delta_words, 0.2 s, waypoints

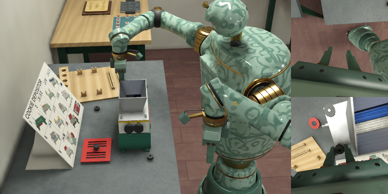R -128 931 1518, 0 100 -1, 2 -1 -100, 27. L 176 798 882, 1 100 0, 25 0 97, 42. Base. Camera 1125, -1 56 83, 100 2 0

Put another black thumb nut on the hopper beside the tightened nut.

R left 1 down 7 away 2 tipaway 0 close 11 L right 0 B500500500
